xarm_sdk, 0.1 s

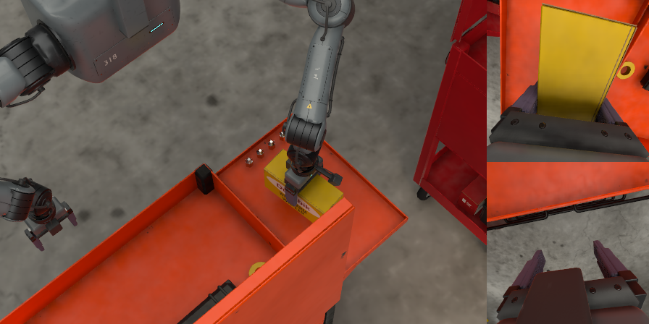R 143 -389 1074, 0 0 -100, 0 -100 0, 94. L 491 162 1106, 0 0 -100, 13 -99 0, 83. Camera 1158 -496 2987, -39 28 -88, 65 76 -5
right.set_servo_cartesian([143.3, -388.6, 1073.7, 180.0, 0.0, 0.0])
right.set_gripper_position(850)
left.set_servo_cartesian([491.0, 161.8, 1105.8, 180.0, 0.0, 7.5])
left.set_gripper_position(748)

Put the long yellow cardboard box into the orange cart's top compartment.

right.set_servo_cartesian([143.5, -388.5, 1073.7, 180.0, 0.0, 0.0])
left.set_servo_cartesian([489.1, 156.5, 1106.7, 180.0, 0.0, 7.2])
left.set_gripper_position(658)
